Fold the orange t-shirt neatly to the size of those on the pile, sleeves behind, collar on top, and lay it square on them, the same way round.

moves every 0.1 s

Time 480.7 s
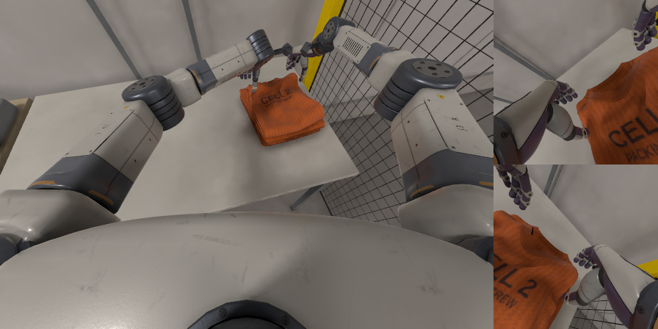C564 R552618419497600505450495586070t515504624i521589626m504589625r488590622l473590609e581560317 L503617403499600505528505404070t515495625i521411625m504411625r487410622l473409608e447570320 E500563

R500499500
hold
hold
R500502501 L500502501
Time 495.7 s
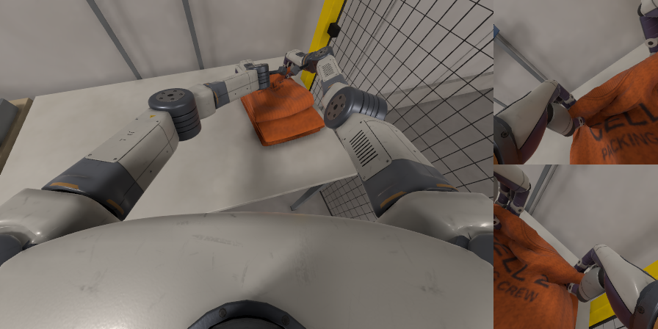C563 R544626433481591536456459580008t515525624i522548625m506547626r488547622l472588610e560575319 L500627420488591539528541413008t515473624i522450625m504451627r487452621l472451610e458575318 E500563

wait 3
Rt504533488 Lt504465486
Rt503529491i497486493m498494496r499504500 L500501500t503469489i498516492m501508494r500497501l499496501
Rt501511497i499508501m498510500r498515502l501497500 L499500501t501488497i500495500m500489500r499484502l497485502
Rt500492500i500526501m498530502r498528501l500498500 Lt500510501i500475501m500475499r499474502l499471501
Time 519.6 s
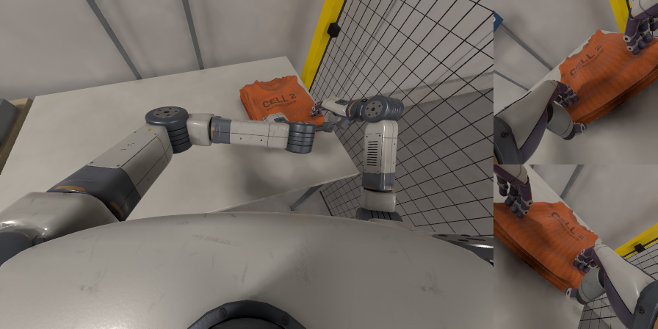C563 R570628360490598518452480586048t515515625i521579625m504578625r488577621l472580609e589624261 L526628344495598519525519405048t515485624i521422625m504422625r487422621l472421609e451585315 E500563

R501500497i500498500e497501498 L501500497i500501500
R501500497 L501500497500500500500i500501500
R501500497 L501500497
R501500497 L501500497
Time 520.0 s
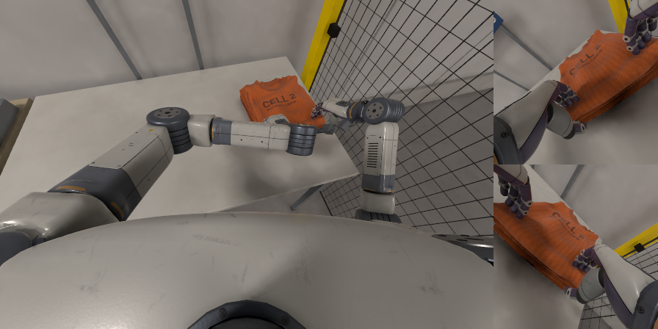C563 R570628359490598518452480586046t515516624i521577625m504578625r488578622l472580609e589625260 L526628343495598519525520405046t515484624i521423625m504422625r487422622l472420609e452586315 E500563

R501500497 L501500497
R501500497 L501500496
R501500496 L501500496
R501500496 L501500497
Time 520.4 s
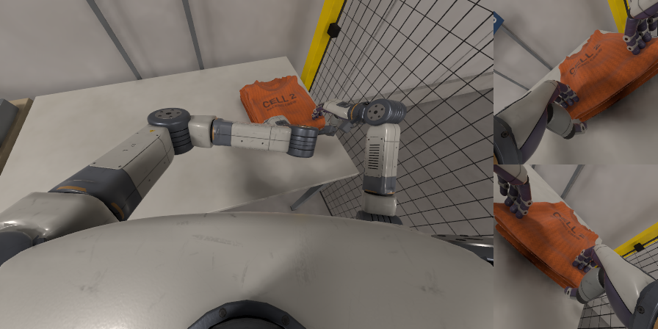C563 R571628358490598517452480586046t515516624i521577625m504578625r488578622l472580609e589625259 L526628341495598519525520405046t515484624i521423625m504422625r487422622l472420609e452586315 E500563

R501499497 L502499497
R502498497 L502498496501500500500
R502496496500500501500 L502496496e503495502
R501494496 L501495496501500501500e503495502
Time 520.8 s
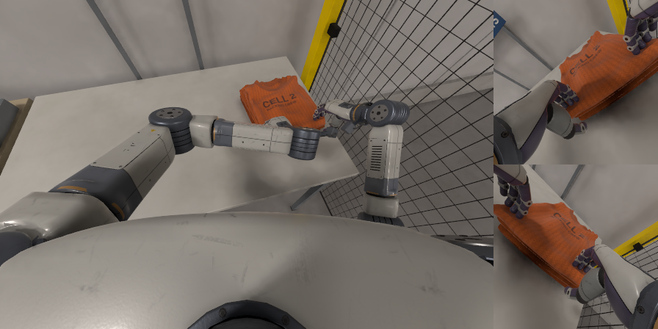C563 R571627356490598518452480586046t515516624i521577625m504578625r488578622l472580609e590625258 L527627340495598520525521405046t515484624i521423625m504422625r487422622l472420609e453586315 E500563

R501492497501500501500 L501492497
R501491498 L501492498501500500500
R501491498 L500491499501500500500
R501491500501500500500 L500492499
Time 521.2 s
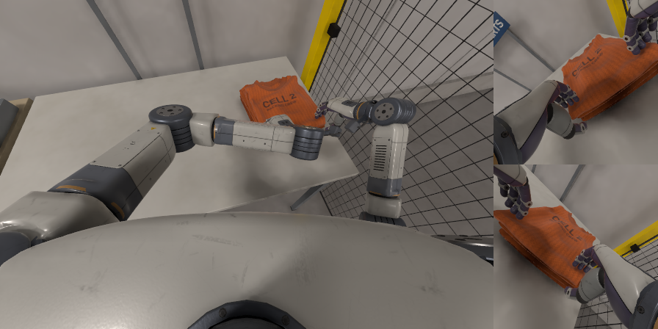C563 R572624355489598519452479585046t515516624i521577625m504578625r488578622l472580609e590625258 L527624339494598521525522406046t515484624i521423625m504422625r487422622l472420609e454584315 E500563

R500491500 L500492500501500500500
R500491500501500501500 L500491500
R500490500 L500490500501500501500
R500489501 L500489501
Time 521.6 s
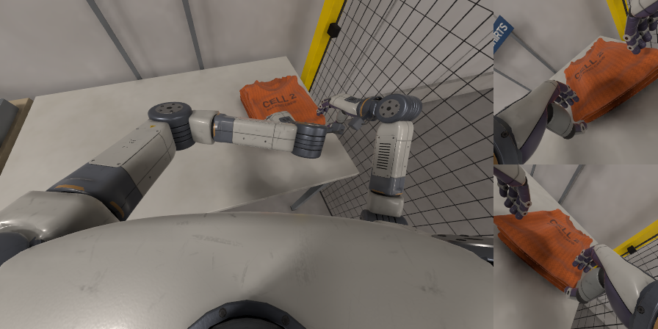C563 R572620356488597520453477585046t515516624i521577625m504578625r488578622l472580609e591624259 L527620339494597522524523406046t515484624i521423625m504422625r487422622l472420609e454583316 E500563

R499489501501500500500 L500489501501500500500
R499488501 L500488501
R499488501 L499487502501500500500e500490504
R500487502501500501500 L499487502e500489504
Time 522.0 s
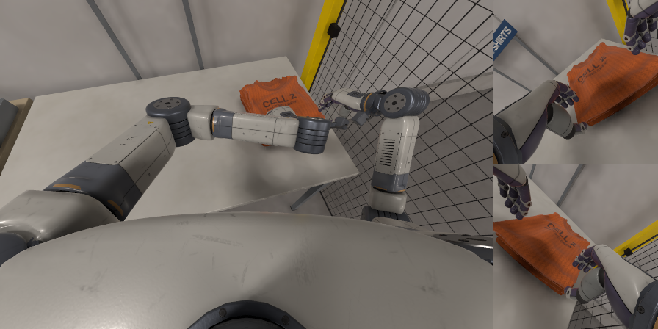C563 R571615356488597521453476585046t515516624i521577625m504578625r488578622l472580609e592623262 L527615340494597524524524406046t515484624i521423625m504422625r487422622l472420609e454580317 E500563

R500491502 L500491502e500492503
R500495501 L500496500
L500499500
hold
hold
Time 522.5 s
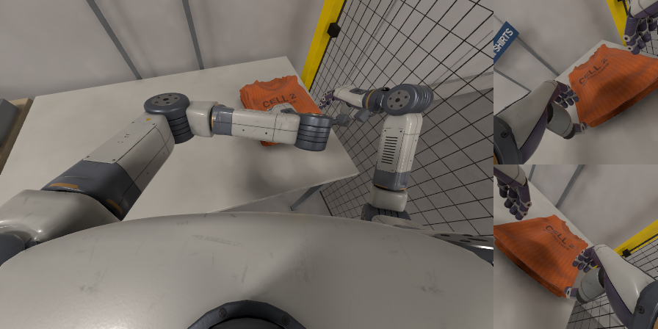C563 R571613356488597521453475585046t515516624i521577625m504578625r488578622l472580609e592622263 L527613340494597523524524406046t515484624i521423625m504422625r487422622l472420609e454578318 E500563

R497500508t500505500i500495500m500495500r500495500l500495500 L497500509t500495500i500504500m500504500r500505500l500506500
R494501517500501499500 L494500517
R493501522t500505500i500495500m500495500r500495500l500495500 L492501522501499500500t500495500i500504500m500504500r500506500l500506500
R492501522t500504500i500495500m500495500r500495500l500495500 L492501522t500496500i500504500m500504500r500506500l500506500
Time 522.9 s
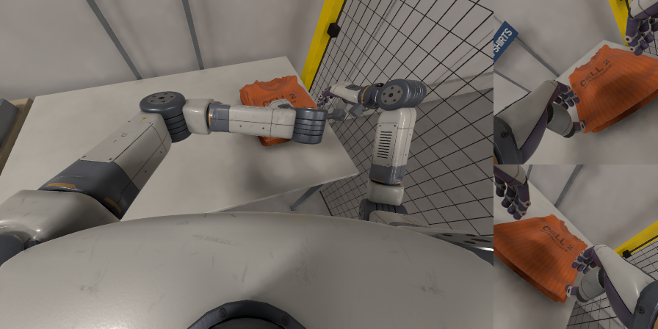C563 R570613362489597521453476585037t515521624i521572625m504573625r488573622l472575609e591621268 L525613345494597524525525406038t515479624i521427625m504426625r487427622l472426609e452577318 E500563

R493500521t500504500i500495500m500495500r500495500l500495500 L493500521500499500500t500496500i500504500m500504500r500506500l500505500
R493501519500501500500t500504500i500495500m500495500r500495500l500495500e490497515 L494500520500499500500t500496500i500504500m500504500r500506500l500505500
R494501519t500504500i500495500m500495500r500495500l500495500 L493501520500499500500t500495500i500504500m500504500r500506500l500505500
R493501520t500504500i500495500m500495500r500495500l500495500 L493501521t500495500i500504500m500504500r500506500l500505500
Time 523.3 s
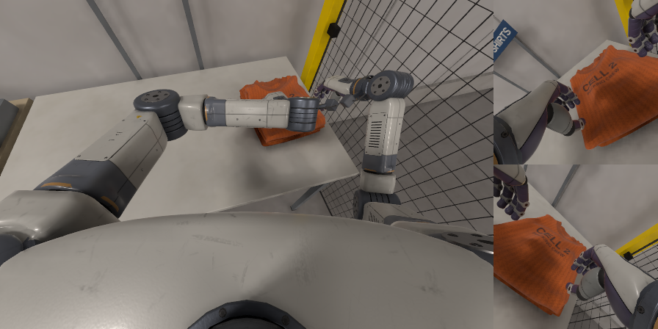C563 R567614370489597521454476586027t515525624i521566625m504567625r488567622l472569609e588620274 L522614354493597524526525407029t515475625i521431625m504431625r487435622l472432609e449576319 E500563

R493502520t500505500i500495500m500495500r500495500l500495500 L493502521500499500500t500495500i500504500m500504500r500506500l500505500e494495502
R493502520501501500500t500505500i500495500m500495500r500495500l500495500 L493502520t500495500i500504500m500504500r500506500l500505500e494495502
R494502519t500505500i500494500m500495500r500495500l500495500 L493502519t500495500i500504500m500504500r500506500l500505500e494495502
R494502519t500505500i500494500m500495500r500494500l500495500 L493501519501499500500t500495500i500504500m500504500r500506500l500505500
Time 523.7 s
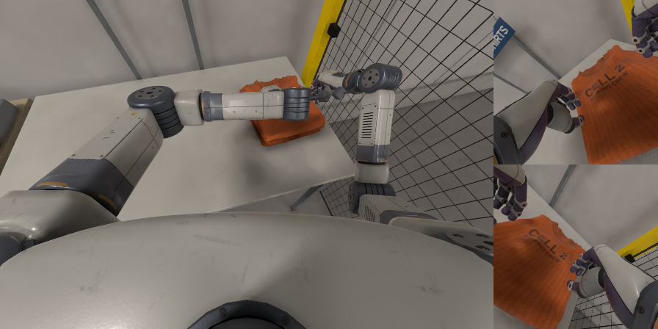C563 R564614378489597522455476586015t515531624i521560626m504561625r488561622l472562609e585618280 L520614362493597523527525407017t515469625i521436625m504436625r487442622l472439609e447575319 E500563

R494502519500501500500t500505500i500494500m500495500r500494500l500495500 L493501519t500495500i500504500m500504500r500506500l500505500
R494502519t500505500i500494500m500495500r500494500l501495500 L493502519500499500500t500495500i500504500m500504500r500505500l501505500
R494503519t500505500i500494500m500495500r500494500l501494500 L493503519t500495500i500504500m500504500l501505500
R494504519t500505500m500495500 L493504518t500495500i500505500m500505500
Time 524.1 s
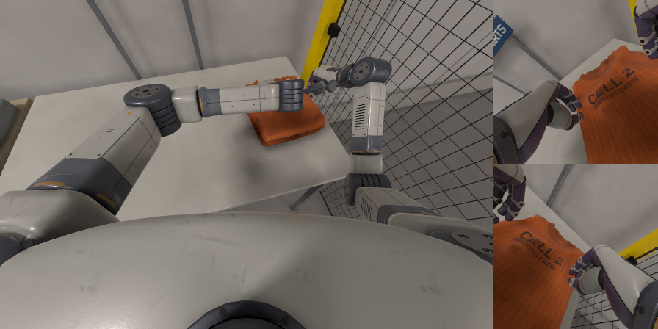C563 R562615386489597521455476586002t515537625i521553626m504554625r488553622l473556609e583615286 L517615370492597524528525407007t515463625i521441625m504441625r487449622l473445609e445574320 E500563

R494506518t500505500m500496500l500497500 L493506519499500499500t500495500i500505500m500505500l500502500
R494508519499500499500t500505500 L493508519t500495500i500505500m500505500
R494509519t500509497i500495498m500497499 L493509518i500505500m500505500
R494509519t501516494i499491496m500496498 L493509518t500495498i500502499m500501499
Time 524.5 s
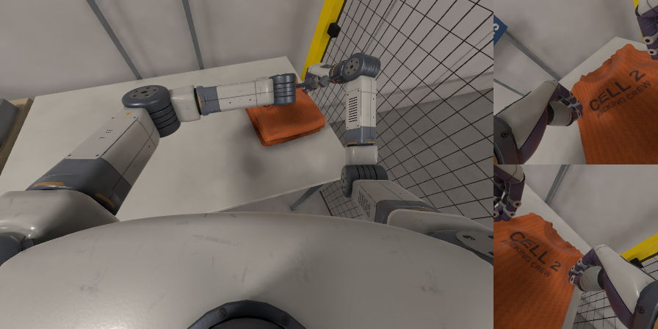C563 R559618394490597520455477586000t515541625i521551626m504550625r488551622l472553609e580612291 L514618378493597522528524407000t515458625i521446626m504447625r487449622l473447609e444575319 E500563

R494509517t501509497i500494498m500498499 L494509518t501484493i499508496m500503498
R495509517499501500500t501503499i500497499m500499500 L494509517499500499500t502480492i499510496m500504498e500500500
R495508516t501502499 L494508515t501491497i499506498m500502500e500497501
R495508515t500502499m500499500 L494507515t501498499i500503499m500500501e501498501
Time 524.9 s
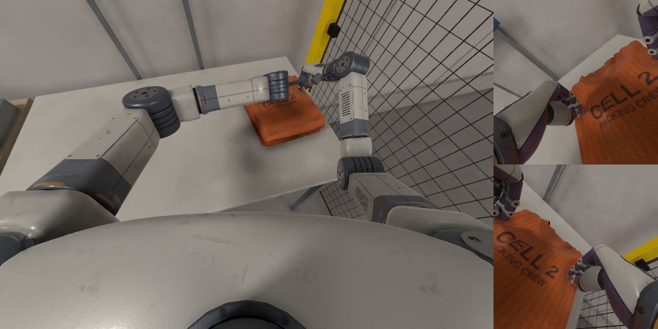C563 R557622401490598519456478587000t515542624i522551626m504550625r488551622l472553609e577609295 L511622385493597521529522407000t515454623i521446626m504448625r487449622l473447609e444575319 E500563

R496506513500500499500 L495506513t501498500
R496505513t501504499 L496505512499500500500t501498499i500503499
R496504512 L495504511
R497504511499500500500 L496504511
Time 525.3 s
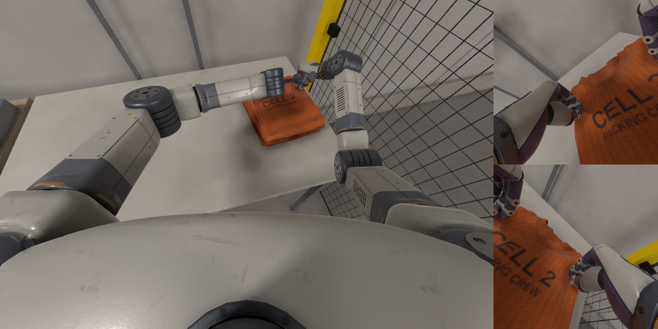C563 R555624406490598519455479587000t515541624i522551626m504549625r488551622l472553609e574606299 L510624390493598520529521407000t515456624i522446626m504448625r487449622l473447609e445575319 E500563

R497503511 L496504511t500497499
R497503510t500503499 L496503510499500499500
R497503510500500499500t501504499i499494498r500496500l500498500 L496503510
R497503510t502516494i498487495m501497498l500496500 L496502510r500502500l500501500
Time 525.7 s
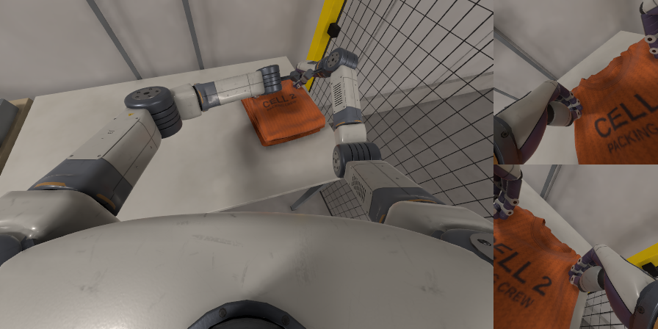C563 R554626410491598518455480587000t515541624i521551626m504549625r488550622l472553609e573602303 L508625394494598519529520406000t515456624i522446626m504448625r487449622l473447609e445575319 E500563

R496502510t504528487i497481492m501493496e500490508 L496502509t502484494i499510496m501503498r500504500l500504500
R497503510t505533482i497478489m501492495e503489507 L496502509t504472487i498516493m501507496
R498502510500500500500 L496502510t505467482i498519491m501508495
R497502509m500492495 L497502510t505469483
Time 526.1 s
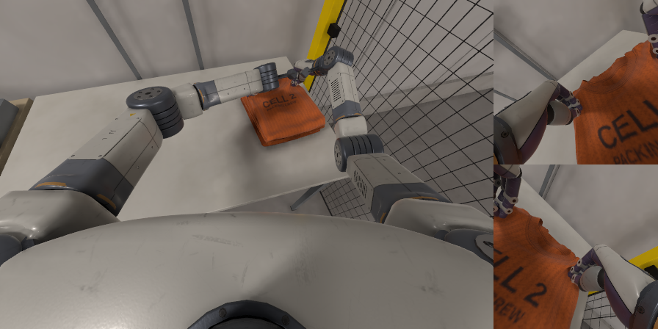C563 R553627414491598517455480587000t514546623i522548625m505549625r488547622l472549609e572598306 L506626398494598519529520406000t514451623i521446626m504448625r487453622l472451609e447575319 E500563

R496501509m500491495 L496502509
R497502509 L496502509
R497501509i496480490 L497502509
R497501509 L497501509
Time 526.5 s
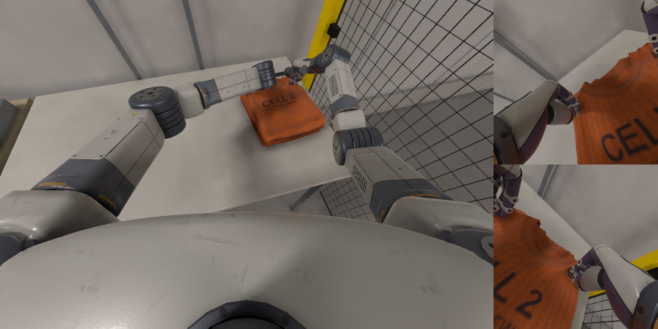C563 R552628418491598517455481587000t513547622i522548625m503549624r488547622l472549609e570594309 L505627401494598519529520406000t514450622i520445626m505448625r487453622l472451609e448575319 E500563

R497501509 L497501508
R497501509 L496501509
R497501508 L497501508
R497501508 L497500508
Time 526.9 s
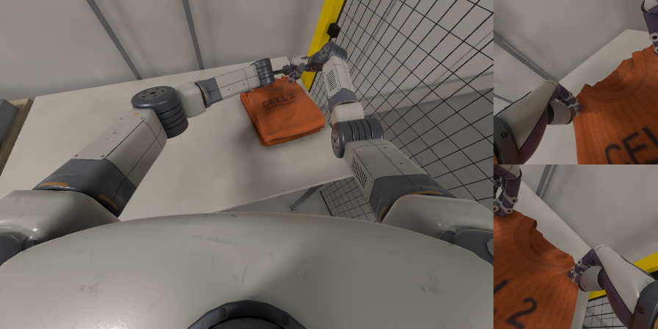C563 R551628421491598517455480587000t513547622i522548625m503549624r488547622l472549609e568590312 L504628405494598519529520406000t514450622i520445626m505448625r487453622l472451609e449575319 E500563

hold
hold
R500500500
hold
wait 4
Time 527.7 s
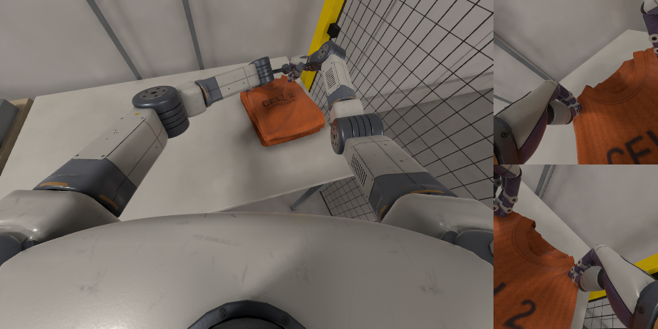C563 R550628423491598518455480587000t513547622i522548625m503549624r488547622l472549609e567588313 L503628406494598519529520406000t514450622i520445626m505448625r487453622l472451609e450575319 E500563

R500501502 L499502502
R499502504501500500500 L498503504501500500500
R498502506501500501500 L498504505
R498503506501500501500 L498503505501500501500
